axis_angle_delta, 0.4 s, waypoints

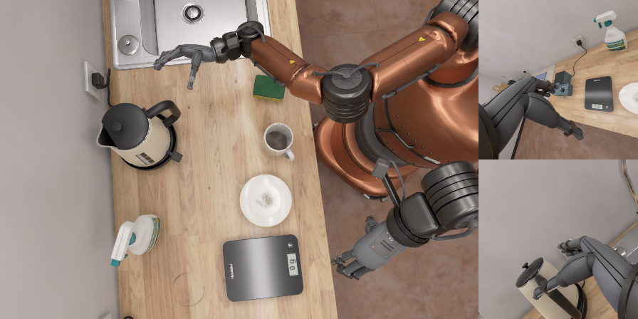R 510 -629 237, 100 10 0, 10 -100 0, 81, tips 13 -10 103, 18 88 105, 3 90 106, -10 90 102. L 579 -105 431, 0 0 -100, -100 0 0, 81, tips 13 10 103, 18 -89 104, 3 -89 105, -11 -90 102. Camera 667 -303 1086, -11 -8 -99, -63 78 1

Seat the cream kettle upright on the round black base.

right position: -0.8 0.0 2.0; rotation: -0.23 0.09 0.97 0.2; thumb: 0.0 0.1 0.0; index: 0.0 0.1 -0.1; middle: 0.0 0.0 0.0; ring: 0.0 0.1 0.0
left position: 0.0 0.0 0.0; rotation: -0.34 -0.87 -0.37 0.1
